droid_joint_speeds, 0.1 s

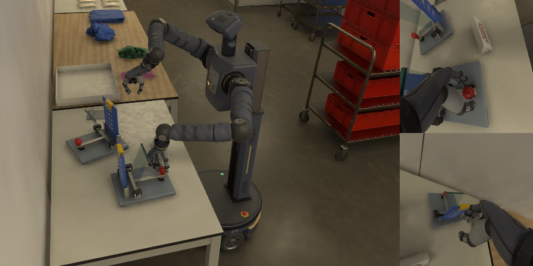R joints 121 3 -99 86 84 -95 104, 537 50 1113, 2 0 -100, 91 -42 2, 30, tips 15 24 124, 24 69 125, 6 69 125, -10 40 66, -21 39 60. L joints 91 71 -101 100 98 -66 -34, 475 364 879, -17 30 -94, -46 82 35, 42, tips 15 -18 124, 24 -75 125, 6 -75 125, -10 -40 66, -22 -39 60. Torso joints 652. Base. Camera 784 1660 1986, -29 -78 -56, -95 31 5

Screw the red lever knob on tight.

[0.00, 0.00, 0.00, 0.00, 0.00, 0.00, 0.00, 0.69, 0.000, 0.000, 0.000, 0.000, 0.000, 0.000, 0.000, 0.000, 0.000, 0.000, 0.000, 0.000, 0.000, 0.000, 0.000, -0.02, 0.14, 0.02, 0.31, -0.79, 0.09, 2.50, 0.56, 0.000, 0.000, 0.000, 0.000, 0.000, 0.000, 0.000, 0.000, 0.000, 0.000, 0.000, 0.000, 0.000, 0.000, 0.000, 0.000, 0.000, 0.000, 0.00]
